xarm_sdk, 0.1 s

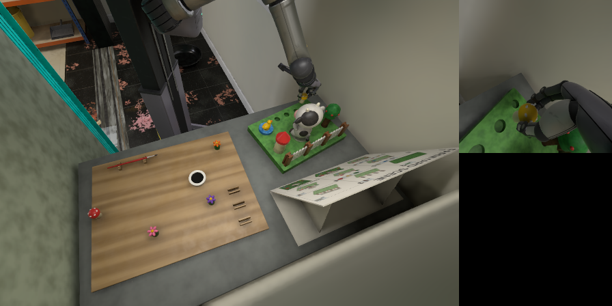R 568 -111 107, 0 1 -100, 76 65 0, 25, tips 14 18 105, 21 56 106, 6 55 105, -8 37 47. Base. Camera 387 -808 702, -9 53 -84, 98 19 1
arm.set_servo_cartesian([568.3, -111.0, 107.0, 180.0, -0.4, 130.9])
arm.set_gripper_position(268)
arm.move_thumb(13.8, 17.9, 104.8)
arm.move_index(20.7, 56.4, 105.8)
arm.move_middle(5.7, 55.3, 105.3)
arm.move_ring(-8.5, 36.6, 46.5)
base.move(0.0, 0.0, 0.0)

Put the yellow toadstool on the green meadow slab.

arm.set_servo_cartesian([598.3, -78.5, 86.0, 180.0, 0.1, 136.9])
arm.set_gripper_position(114)
arm.move_thumb(13.8, 30.9, 101.8)
arm.move_index(19.5, 47.7, 103.9)
arm.move_middle(5.7, 51.3, 103.3)
arm.move_ring(-8.5, 36.7, 46.5)
base.move(0.1, 0.1, 0.0)
